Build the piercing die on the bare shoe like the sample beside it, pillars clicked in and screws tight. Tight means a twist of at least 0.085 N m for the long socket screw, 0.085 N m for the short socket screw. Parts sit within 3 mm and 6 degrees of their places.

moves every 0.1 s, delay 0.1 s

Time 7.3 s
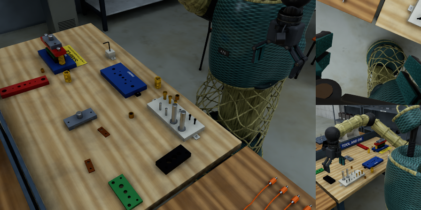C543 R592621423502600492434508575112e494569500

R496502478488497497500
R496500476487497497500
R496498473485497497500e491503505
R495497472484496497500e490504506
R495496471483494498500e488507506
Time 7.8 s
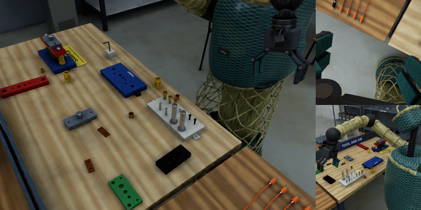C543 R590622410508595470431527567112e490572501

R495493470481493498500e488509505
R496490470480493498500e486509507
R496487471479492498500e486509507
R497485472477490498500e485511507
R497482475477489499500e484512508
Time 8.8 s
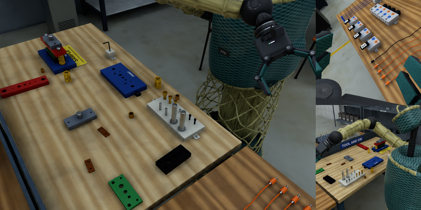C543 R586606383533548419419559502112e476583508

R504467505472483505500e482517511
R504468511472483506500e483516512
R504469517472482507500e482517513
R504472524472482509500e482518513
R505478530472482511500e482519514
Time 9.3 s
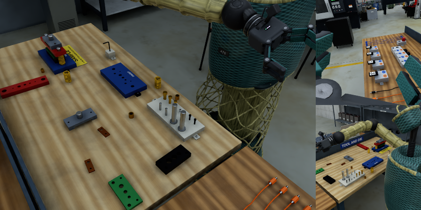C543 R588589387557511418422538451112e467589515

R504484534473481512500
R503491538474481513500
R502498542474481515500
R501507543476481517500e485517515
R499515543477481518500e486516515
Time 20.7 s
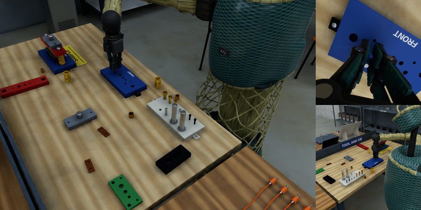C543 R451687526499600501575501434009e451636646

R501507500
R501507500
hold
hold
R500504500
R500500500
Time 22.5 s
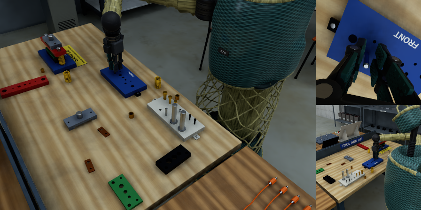C543 R451688526499600501575501434020e452636646

R506473494
R517474482500501500500e490496479
R526482471
R531492464
R534497462500501500500
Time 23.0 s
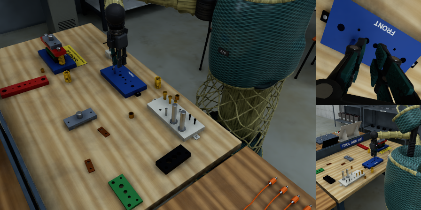C543 R459677518499600501575501434020e448633638

R535499462e484498454
R535499461500501499500e486498450
R535500462500501499500e488498449
R535499462499501500500e490497450
R535497461499501500500e492495448
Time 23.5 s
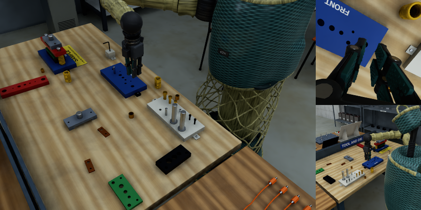C543 R477676497499600501574501432020e439631612

R536499461e494496446
R535499461499501499500e497496447
R535499462499502499500e500497446
R535499463e502499446
R534499462e505498445
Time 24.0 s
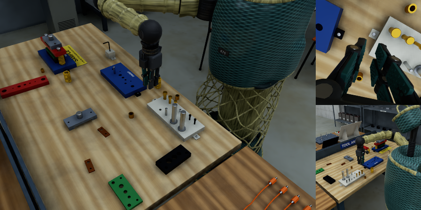C543 R494676478500600501572501431020e437629582

R533499463499501500500e507495449
R530500467e509496453
R526502472e508501461
R519506479
R512511487
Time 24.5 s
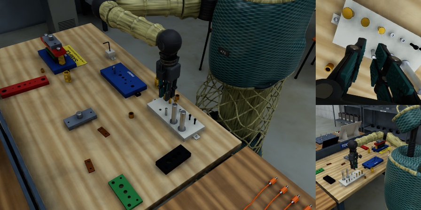C543 R511676459500600500571501430020e440627555

R506510494
R501505499500501500500
hold
hold
hold
R498508497
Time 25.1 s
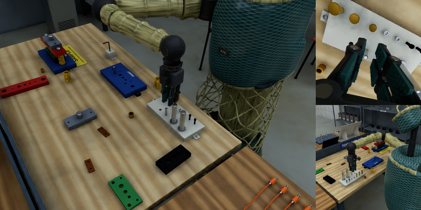C543 R514679455500600500571500429020e441628551

R495517495e499512500
R495521495e499516500
R498519497
R500515499
R501511500
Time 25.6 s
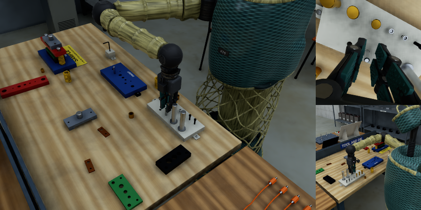C543 R512687454500600500571500429020e441633550

R500506501
R500502500
hold
hold
R500499500500500500480
hold
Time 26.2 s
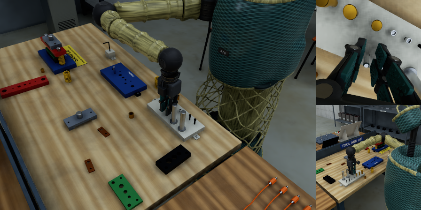C543 R512691454500600500571500429020e441634550

hold
R501500500
R501498500
R501487500e500495500
R499474501e499490503
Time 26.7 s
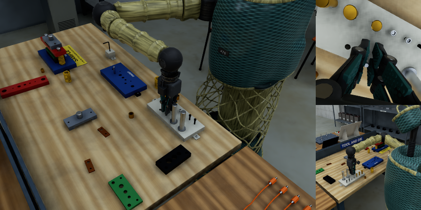C543 R512690454500600500571500429009e441634550

R494466506e498484509
R488467513e495483520
R478479525500501500500e493490534
R470493534e490500548
R465500538500502500500e491505554
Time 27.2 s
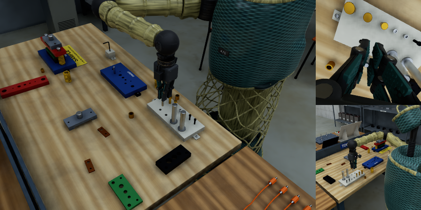C543 R507676460500600500570500429009e439627559

R465502539e493504557
R466504539501502500500e496505556
R465502538501502500500e499504554
R465502538501502500500e501504555
R466503538e504503553
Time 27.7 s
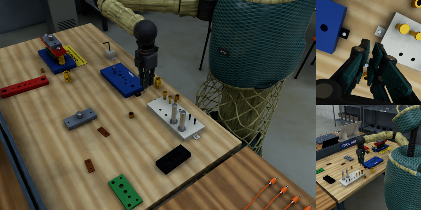C543 R488677481500600499568499427009e437630589

R467503538500502500500e507504552
R468502536500502500500e508505551
R472503532e509504541
R476505526501501501500e508503532
R485508516
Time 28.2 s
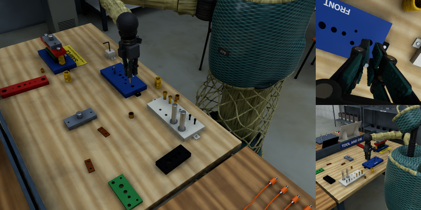C543 R471678501501600499566499425009e440632617

R492510509
R497508504
hold
hold
hold
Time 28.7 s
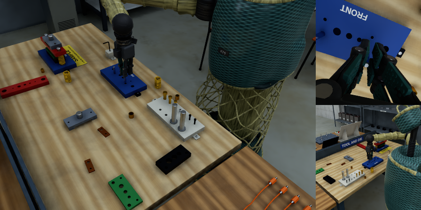C543 R466682506500600500565500424009e442634624

hold
hold
R500499499
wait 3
R501502500
R501505500
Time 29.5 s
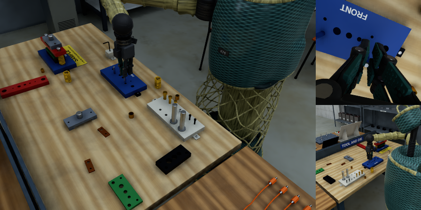C543 R466682506500600500565500424009e442634623

R501506500501501500500
R501505500
R501504500
R501504500
R501505500
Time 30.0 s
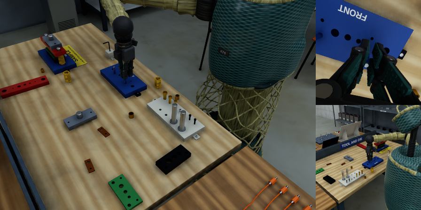C543 R466685506500600500565501424009e442634623

R500506500500500500500
R500507500
R500508500
hold
hold
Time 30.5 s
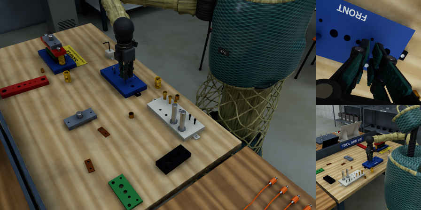C543 R466686506499600500565501424009e442635624

hold
R500508500
R500511500
R500512500
R500511499
R501510499
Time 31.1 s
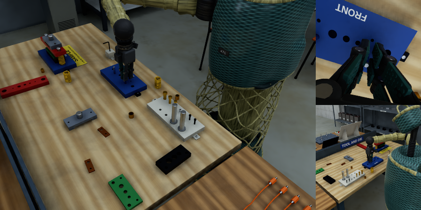C543 R466688506499600500565501424009e442635624

R501509500
hold
R500509500
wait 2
R500505500e499506499
R500501500
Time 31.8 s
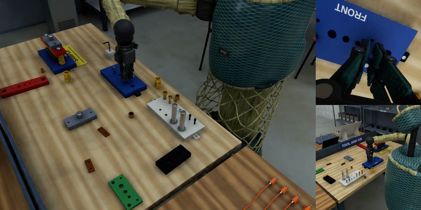C543 R466688506499600500565501424009e442635624

R500500500
hold
hold
R501500500500500500540
R501500500500500500540
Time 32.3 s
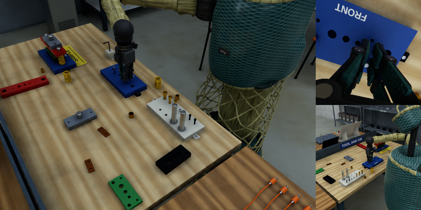C543 R466688506500600500565500424009e442636624

R501500500500500500540
R500500499500500500538
hold
hold
hold
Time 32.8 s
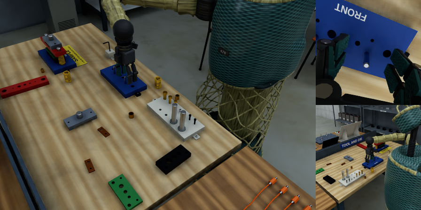C543 R466688506500600500565500424073e442636624

hold
R501492500
R501478500
R505472490
R513475474e492490467
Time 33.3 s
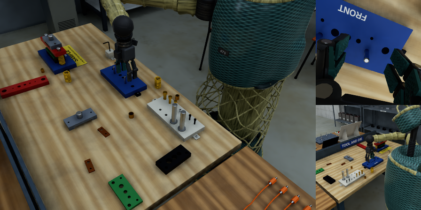C543 R466682506500600500565500424073e442634624

R519485459e489493451
R523494452e490496441
R524498450e492498439
R525500449e495497439
R525500449e498498440
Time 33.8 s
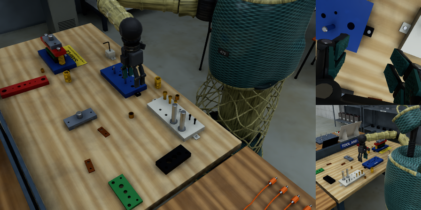C543 R476677485500600501565501424073e437631598

R525501450e501498442
R524500450e504497443
R525500449e507497442
R525500449e509500444
R525500450e512499445
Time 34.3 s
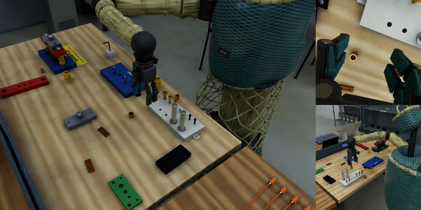C543 R490677455500600501565501424073e438629566

R524500450499501500500e514497448
R524500449e516499449
R524502450e519499449
R524505451e521502450
R524507451e522505453
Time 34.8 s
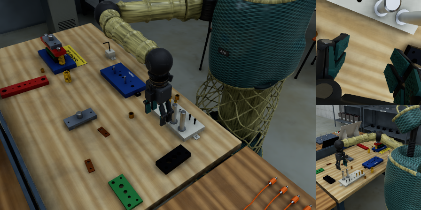C543 R503677427500600501564501423073e446628536

R523510451e525504453
R521511455e524504459
R518508461e521505467
R514506469
R510506477
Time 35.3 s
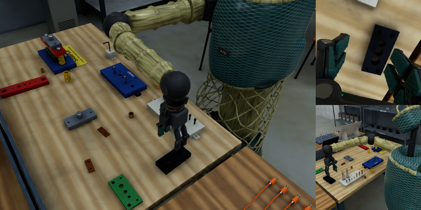C543 R514682403500600501564501423073e459630512

R506503486
R502501494
hold
hold
hold
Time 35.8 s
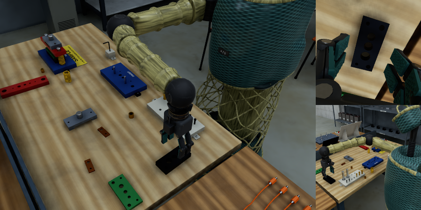C543 R516683398500600500564500423073e463630506

hold
hold
R500500501
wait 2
R500500500
hold
R500502500
R499512498e499510501
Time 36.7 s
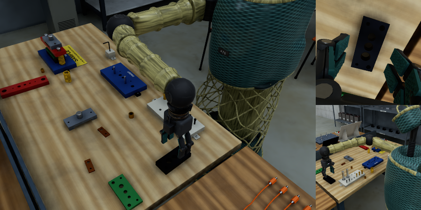C543 R516683398500600500564500423073e463630506

R498523497e500517499
R498529497e499516499
R499529498e500515499
R500521499e500511500
R500515500
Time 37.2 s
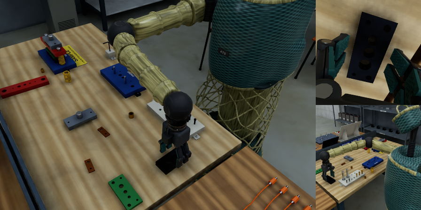C543 R515696397500600500564500423073e463637505

R500509500
hold
R501500500
hold
R500500500500499500460
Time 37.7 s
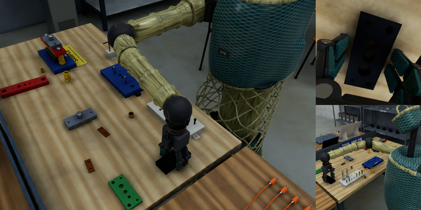C543 R516699397500600500564500423073e463638505

R500500500500499500460
R500499500500500500460
R501499500500500500460
R500497500500500500490
R500486502500500500490e498495502
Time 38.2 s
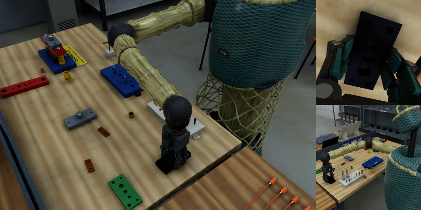C543 R515699397500600500565500424056e463638505

R498472506500501500490e495489507
R492462517500507500500e489482515
R487459528500513500500e482480526
R482460536500517500500e479481532
R481461539500518500500e478479537
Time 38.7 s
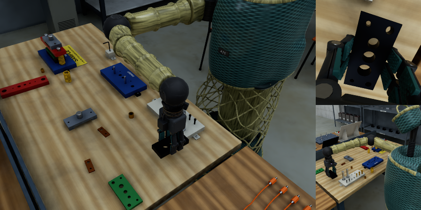C543 R511684406500600499554500416056e459633512

R481464540500519499500e479482538
R480464541501519499500e481483538
R479471543501519500500e482486540
R478477545501519500500
R477487548500519500500e482492549
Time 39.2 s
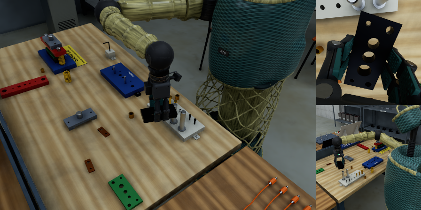C543 R501668428500600499521499402056e448624533

R477496549500519500500e483500550
R476502550501519500500e484501554
R476503550501519500500e487500554
R476503550501519500500e489503555
R476503550501519500500e491504557
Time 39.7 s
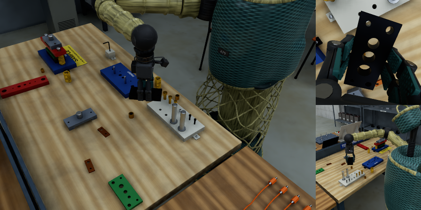C543 R489669455500600499486499401056e439623561

R476504549500519500500e494505558
R476504549500519500500e497505558
R476503550501519500500e500504557
R476503550501519500500e503502558
R477503550501519500500e506503558
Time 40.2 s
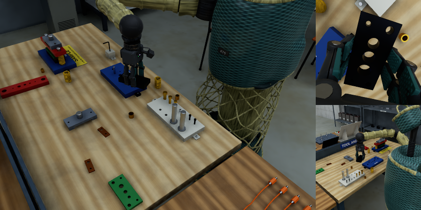C543 R476672481500600499452500412056e437626592

R477503550501519500500e508505560
R477503549500518500500e511507559
R477504547500518500500
R481505542501516500500
R484505534501513500500
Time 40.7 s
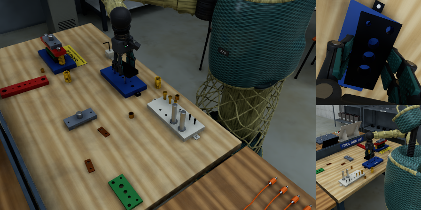C543 R465675505500600499428499431056e442629623

R490507523501508500500
R495509513
R498505505
hold
hold
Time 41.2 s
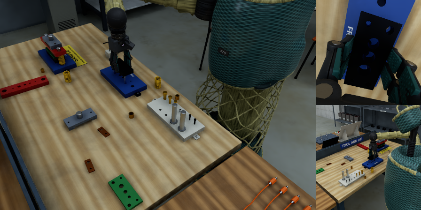C543 R459681517500600500420500441056e447631636

hold
R501497499
hold
R501497499
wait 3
R502499499500499501500
R502501499
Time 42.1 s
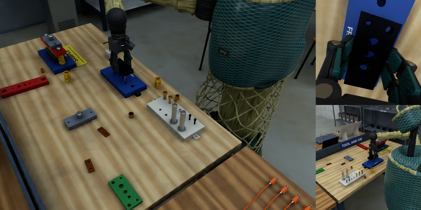C543 R459681516500600500420500440056e447631636

R502502499
R501502500e500504501
R501502500e500504500
R501502500e500503501
hold
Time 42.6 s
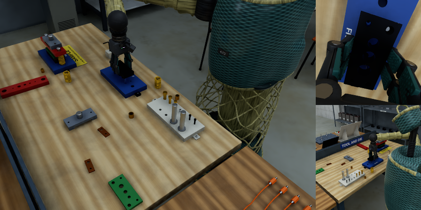C543 R460683516500600500420500440056e447632636

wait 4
R501496500
hold
hold
hold
R501504500
R501511500
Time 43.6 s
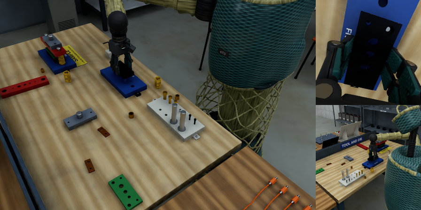C543 R460684516500600500420500440056e447633636

R501514500
R501512500
R501508500
R501504500
R501501500
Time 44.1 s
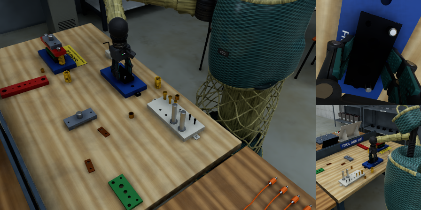C543 R460691516500600500420500440056e447634636

R501500500
hold
hold
R501500500500500500510
R501500500500500500506
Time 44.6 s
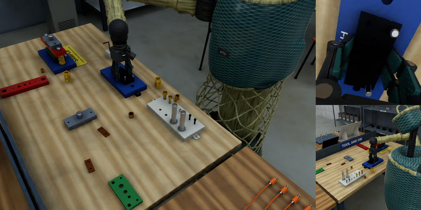C543 R460693516500600500420500440056e447635636

hold
hold
R500498500
R500486499
R500473499e500493499
